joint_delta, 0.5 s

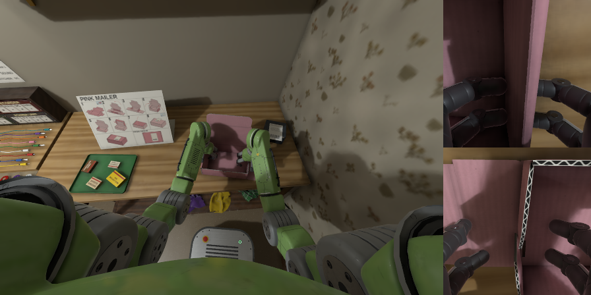R joints -13 -4 29 83 133 128 58, 491 -112 38, 10 0 -99, 2 100 0, 82, tips 19 -57 150, 18 41 142, -18 39 143, -18 -40 143. L joints -10 7 20 77 139 121 56, 529 119 14, 9 -2 -100, 4 100 -2, 17, tips 18 16 127, 18 -17 127, -18 -17 129, -18 15 127. Torso joints 748. Base. Camera 103 5 781, 54 4 -84, 7 -100 0

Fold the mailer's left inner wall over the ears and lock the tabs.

R433492614479366711429544t500485498i500533504m500535504r500466504 L500501499499501499500484t500495498i500509495m500517490r500486494 B500500500
